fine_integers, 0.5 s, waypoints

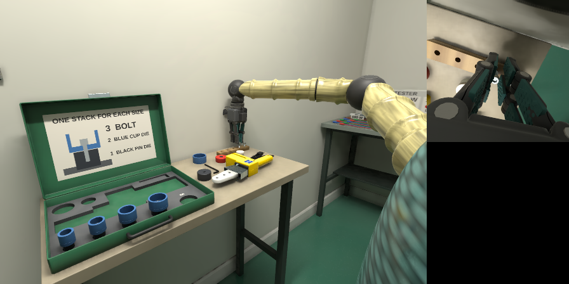R 742 -658 857, 1 0 -100, -26 -97 0, 12. Base. Camera 202 214 1142, 59 -76 -28, -79 -61 -2
74204,-65807,85713,-31119,4113,-125,1215,0,0,0

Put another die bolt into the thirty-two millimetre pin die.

73589,-60884,89464,-31118,4115,-103,0,-7,1,-3
